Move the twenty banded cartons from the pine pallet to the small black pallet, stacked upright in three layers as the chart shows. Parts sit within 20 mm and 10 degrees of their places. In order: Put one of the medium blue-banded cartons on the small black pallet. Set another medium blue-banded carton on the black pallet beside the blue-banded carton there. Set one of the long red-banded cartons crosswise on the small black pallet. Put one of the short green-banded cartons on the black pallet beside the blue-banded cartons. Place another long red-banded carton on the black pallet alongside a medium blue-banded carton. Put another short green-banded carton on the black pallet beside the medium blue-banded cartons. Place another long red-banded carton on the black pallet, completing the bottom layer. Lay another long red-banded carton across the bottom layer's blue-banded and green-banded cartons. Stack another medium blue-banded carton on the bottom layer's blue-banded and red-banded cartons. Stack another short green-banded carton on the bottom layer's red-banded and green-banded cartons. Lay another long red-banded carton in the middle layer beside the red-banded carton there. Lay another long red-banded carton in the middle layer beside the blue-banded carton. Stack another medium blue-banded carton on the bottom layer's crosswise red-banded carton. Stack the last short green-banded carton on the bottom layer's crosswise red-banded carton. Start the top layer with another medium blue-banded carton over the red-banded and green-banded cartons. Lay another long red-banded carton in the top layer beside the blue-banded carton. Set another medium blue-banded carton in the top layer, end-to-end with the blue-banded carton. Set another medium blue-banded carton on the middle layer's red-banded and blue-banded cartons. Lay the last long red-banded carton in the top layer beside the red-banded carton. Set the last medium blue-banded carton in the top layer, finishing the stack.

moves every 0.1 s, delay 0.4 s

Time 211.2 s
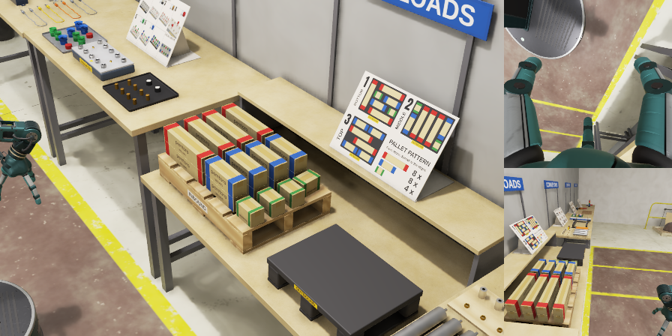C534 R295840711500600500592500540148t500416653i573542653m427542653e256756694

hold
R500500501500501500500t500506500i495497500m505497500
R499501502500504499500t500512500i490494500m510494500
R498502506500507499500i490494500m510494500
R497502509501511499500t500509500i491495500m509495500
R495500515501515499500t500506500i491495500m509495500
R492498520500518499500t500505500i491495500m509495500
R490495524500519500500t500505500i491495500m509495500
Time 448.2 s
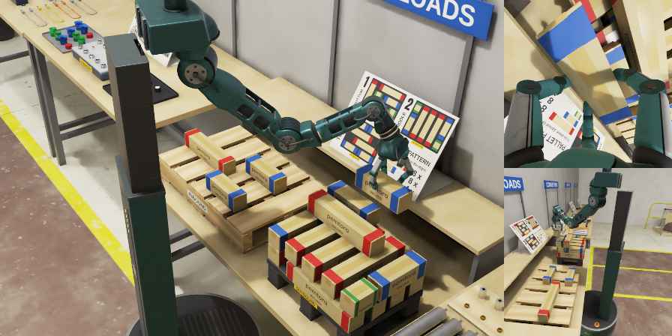C534 R605787653499600500409499540062t500466651i544525653m471517651e527752662

R507508472499499500500
R504508483
R502505491499499500500
hold
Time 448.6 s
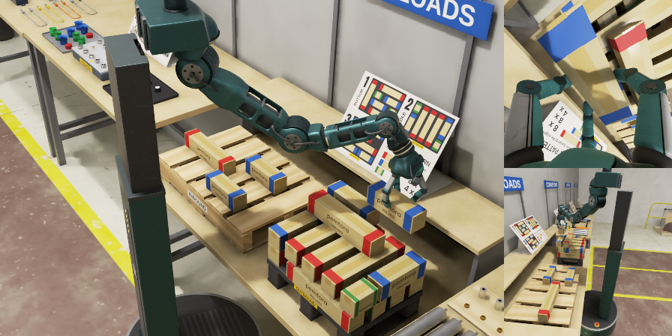C534 R611788631499600500409499542062t500466651i544525653m471517651e532744652

hold
R499499501
hold
R500502501
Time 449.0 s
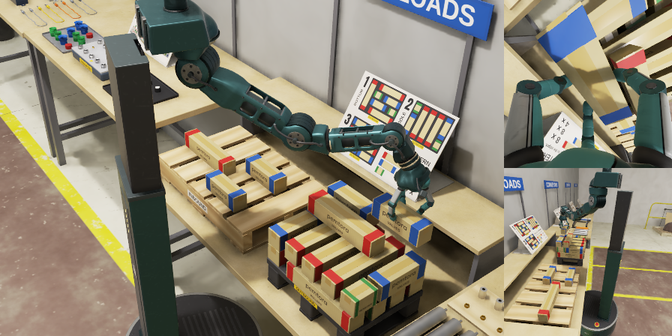C534 R613792623498600499409499541062t500466651i544525653m471517651e534740647

R500508502
R500516502
R500525501
R500529501
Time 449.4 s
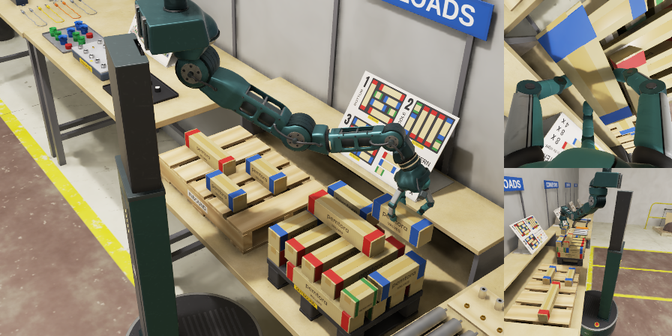C534 R613792622499600499409499540062t500466651i544525653m471517651e534740647

R500529500
R500524500
R499517500
R499509500
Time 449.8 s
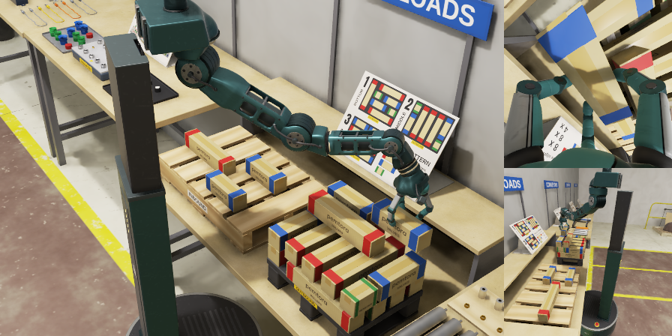C534 R613798623498600499409499540062t500466651i544526653m471517651e534740647

R500503500
R500500500
hold
hold
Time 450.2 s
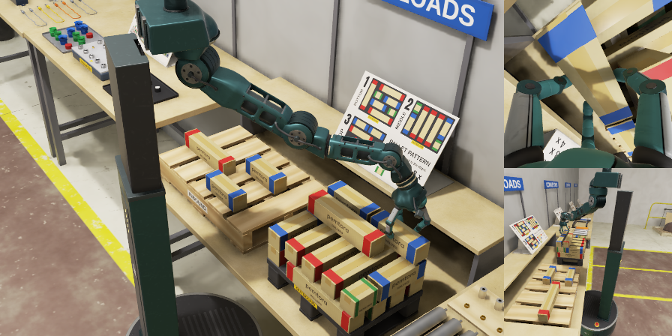C534 R613809623498600499409499540062t500466651i544526653m471517651e535738647

Rt500488500i500500501m493504500
hold
Rt500487500i499500500m493504500
Rt500491500m493504500
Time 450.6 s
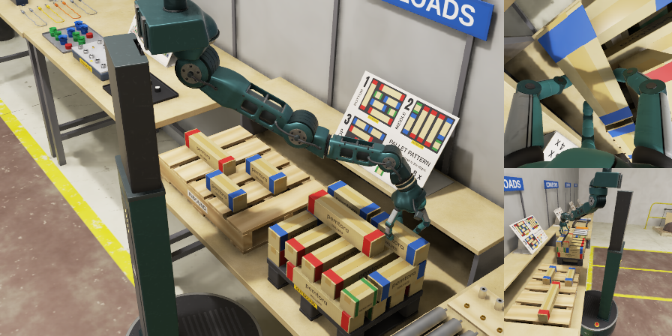C534 R613810623499600499409499540062t500466651i544526653m471517651e535737647

R500501500t500501500m492504499
Rt500505500i499499500m496502500
Rm499500500
Rt500504500
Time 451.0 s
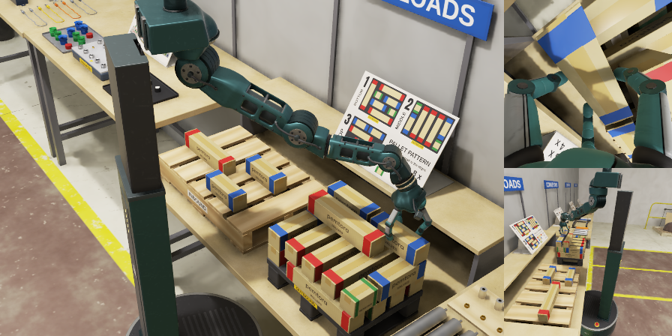C534 R613810623498600499409499540075t500455651i546526654m465520651e535737647

hold
Ri499500500
hold
hold
